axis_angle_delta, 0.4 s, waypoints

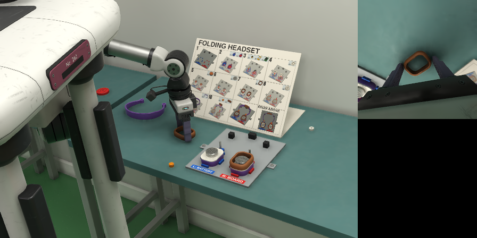R 609 -171 753, 0 0 -100, 86 52 0, 76. Base. Camera -642 -601 1546, 82 29 -49, 27 -96 -10

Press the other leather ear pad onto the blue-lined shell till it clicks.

position: 0.0 0.0 0.0; rotation: 0.01 -0.06 -1.00 0.7; gripper: 7.1
base: 0.0 0.0 0.0
